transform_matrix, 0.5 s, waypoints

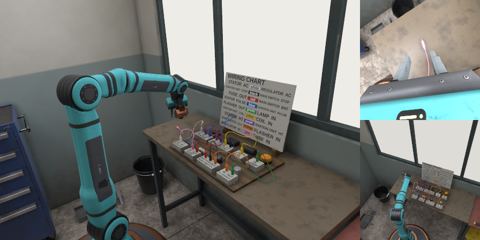R 684 -71 115, 34 29 -89, 65 -76 0, 47. Base. Camera -547 -692 658, 83 40 -39, 40 -91 -10
matrix: 0.680 0.648 0.343 0.684 0.580 -0.761 0.290 -0.071 0.449 0.002 -0.894 0.115; gripper: 0.047
base: 0.000 0.000 0.000

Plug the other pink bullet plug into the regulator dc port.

matrix: 0.566 0.725 0.394 0.724 0.593 -0.689 0.417 -0.054 0.574 -0.003 -0.819 0.019; gripper: 0.026
